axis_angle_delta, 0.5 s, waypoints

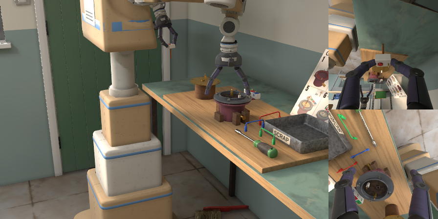R 282 -391 160, 0 0 -100, -89 45 0, 126, tips 0 -74 146, 0 74 147. L 331 269 219, 13 -46 -88, 97 26 0, 31, tips 0 24 146, 0 -23 146. Base. Camera -440 -1599 591, 34 88 -34, 93 -37 -1

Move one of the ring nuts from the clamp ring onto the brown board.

right position: 0.6 0.7 -0.3; rotation: 0.00 0.02 -1.00 7.7; gripper: 9.4; thumb: 0.0 1.7 0.0; index: 0.0 -2.3 0.0
left position: 0.0 0.0 0.0; gripper: 1.6; thumb: 0.0 -1.2 -0.4; index: 0.0 1.6 -0.6
base: 0.0 0.0 0.0
